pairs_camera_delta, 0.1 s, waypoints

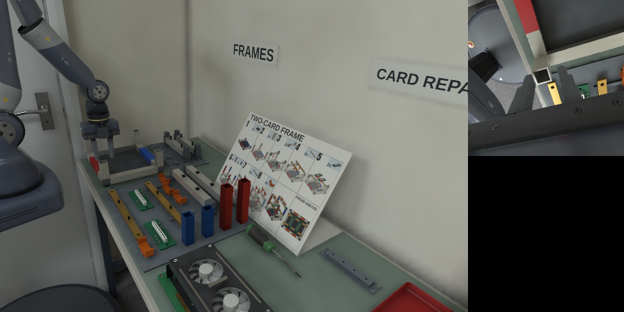R -445 -2 1019, -4 91 41, 82 -20 54, 36. Base. Camera 547, 5 -91 -41

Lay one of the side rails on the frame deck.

position x=+48 y=-32 z=+62 rotation rx=+0.3 ry=-0.2 rz=+0.5 | base forward=+0 left=+0 turn_left=+0.0
